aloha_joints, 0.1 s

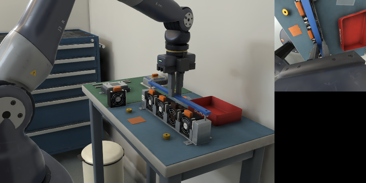R joints 3 41 73 0 67 -75, 572 -31 100, -1 0 -100, 95 -31 0, 15. Torso joints 478. Base. Camera -90 -528 382, 67 67 -32, 71 -71 0
[0.060, 0.716, 1.266, -0.004, 1.164, -1.311, 0.14, 0.478, 0.000, 0.000, 0.000]

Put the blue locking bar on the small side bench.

[0.093, 0.740, 1.159, -0.004, 1.248, -1.344, 0.08, 0.478, 0.000, 0.000, 0.000]
